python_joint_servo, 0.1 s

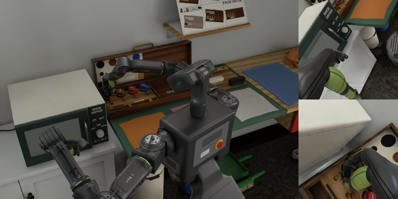R joints 98 5 -79 69 -117 82 -126, 591 61 106, 0 0 -100, 99 17 0, 15, tips 15 29 124, 24 59 125, 6 60 126, -10 43 56, -22 41 51. L joints 91 114 -63 110 123 -93 -41, 236 473 122, -7 6 -100, -70 71 9, 96, tips 15 12 123, 21 -106 124, 4 -106 125, -13 -107 122, -28 -104 102. Torso joints 278. Base. Camera -673 814 1056, 64 -52 -57, -63 -78 0
right.servo_j([1.704, 0.080, -1.379, 1.206, -2.045, 1.428, -2.194])
right.gripper.move(0.015)
right.move_thumb(0.015, 0.029, 0.124)
right.move_index(0.024, 0.059, 0.125)
right.move_middle(0.006, 0.060, 0.126)
right.move_ring(-0.010, 0.043, 0.056)
right.move_little(-0.022, 0.041, 0.051)
left.servo_j([1.580, 1.994, -1.091, 1.922, 2.150, -1.627, -0.722])
left.gripper.move(0.096)
left.move_thumb(0.015, 0.012, 0.123)
left.move_index(0.021, -0.106, 0.124)
left.move_middle(0.004, -0.106, 0.125)
left.move_ring(-0.013, -0.107, 0.122)
left.move_little(-0.028, -0.104, 0.102)
torso.move(0.278)
base.move(0.000, 0.000, 0.000)

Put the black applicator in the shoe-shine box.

right.servo_j([1.698, 0.081, -1.385, 1.209, -2.050, 1.423, -2.192])
right.gripper.move(0.001)
right.move_thumb(0.015, 0.045, 0.120)
right.move_index(0.023, 0.053, 0.123)
right.move_middle(0.006, 0.050, 0.121)
right.move_ring(-0.011, 0.043, 0.056)
right.move_little(-0.021, 0.041, 0.051)
left.servo_j([1.580, 1.994, -1.092, 1.921, 2.150, -1.628, -0.723])
